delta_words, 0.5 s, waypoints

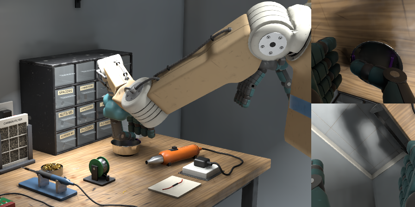R 396 386 1766, 0 100 0, -99 0 -16, 156, tips 0 -96 181, 43 93 184, 14 93 184, -14 93 184, -43 93 184. L -77 508 1648, 21 94 28, -58 34 -74, 24, tips 0 -10 167, 43 -60 184, 14 -60 184, -14 -60 184, -43 -60 184. Camera 556, 0 23 97, 100 -2 0

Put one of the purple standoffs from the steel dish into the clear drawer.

R right 0 L right 2 up 1 away 2 tipaway 0t500500500i500499500m500499500r500499500l500499500
